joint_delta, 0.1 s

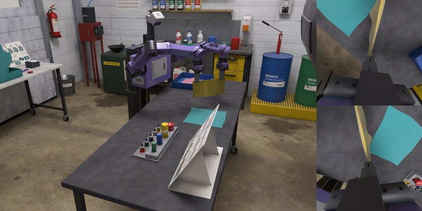R joints 133 14 59 88 -18 -93 32, 489 -28 217, 0 0 -100, 80 -60 0, 2. L joints 111 20 77 61 -30 -118 -48, 609 131 217, -1 0 -100, -80 60 0, 2. Torso joints 672. Base. Camera 1372 -1625 817, -56 72 -40, 79 61 -2

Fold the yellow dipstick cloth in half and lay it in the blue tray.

R500500500500500500500498 L500500500500500500500498 B500500500
